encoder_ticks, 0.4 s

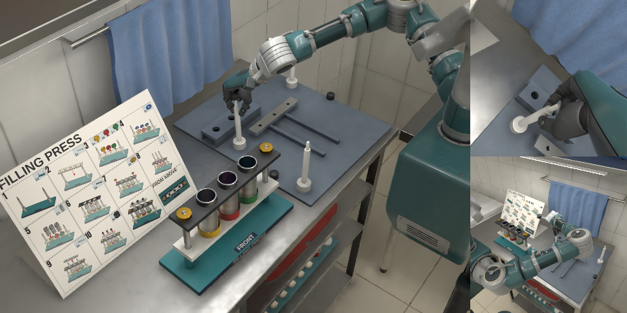R joints 107 35 -113 98 67 -55 66, 619 -59 139, 0 0 -100, 99 15 0, 2, tips 15 36 124, 15 61 125, 7 44 65, -10 41 58, -21 40 52. Torso joints 638. Base. Camera -121 808 1036, 48 -55 -68, -76 -65 -1
3265,2442,758,3169,2814,1422,2797,2,15,36,124,15,61,125,7,44,65,-10,41,58,-21,40,52,638,0,0,2048

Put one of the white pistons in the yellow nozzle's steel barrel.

3291,2445,777,3170,2849,1396,2774,0,16,46,121,17,50,122,7,45,62,-10,42,56,-21,41,51,638,0,0,2048
